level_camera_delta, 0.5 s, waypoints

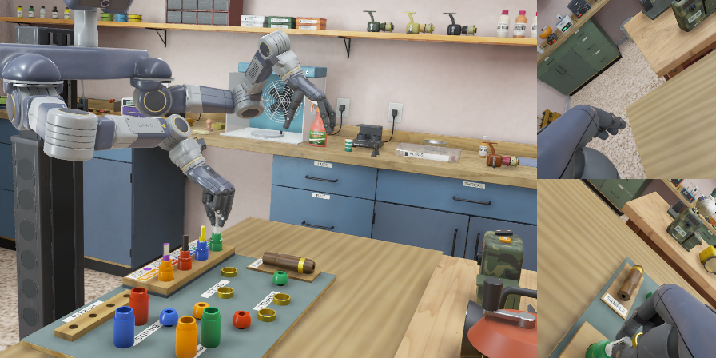R -97 405 1335, 3 100 -3, 95 -4 -32, 0, tips 16 37 124, 18 53 126, 6 45 63, -10 43 56, -22 42 51. L 116 194 1552, -1 100 0, -95 -1 32, 96, tips 15 12 123, 21 -106 124, 4 -106 125, -13 -107 122, -28 -104 102. Base. Camera 511, 1 22 98, 100 -6 0

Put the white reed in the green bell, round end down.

R499514500501500501500t503514495i502485494m500500500r500500500l501499501 L501500500 B500500500
